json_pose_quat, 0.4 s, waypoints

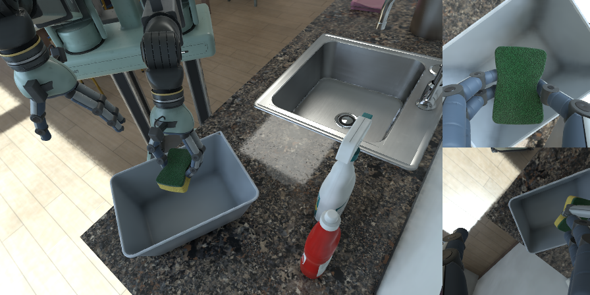R 645 16 295, 0 0 -100, 0 100 0, 126, tips 0 -75 146, 12 74 147, -12 74 147. L 677 175 167, 32 -12 -94, -35 -94 0, 42, tips 0 31 145, 12 -29 147, -12 -29 147. Camera 1052 296 639, -66 -4 -75, 10 99 -13
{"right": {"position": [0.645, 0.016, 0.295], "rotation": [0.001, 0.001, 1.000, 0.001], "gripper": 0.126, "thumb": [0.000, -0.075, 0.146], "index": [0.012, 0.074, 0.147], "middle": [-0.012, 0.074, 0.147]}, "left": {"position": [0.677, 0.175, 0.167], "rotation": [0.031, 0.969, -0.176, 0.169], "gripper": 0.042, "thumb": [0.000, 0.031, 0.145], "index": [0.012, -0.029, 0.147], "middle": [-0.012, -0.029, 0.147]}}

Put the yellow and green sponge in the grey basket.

{"left": {"position": [0.679, 0.175, 0.151], "gripper": 0.030, "thumb": [0.000, 0.027, 0.145], "index": [0.012, -0.026, 0.147], "middle": [-0.012, -0.026, 0.147]}}
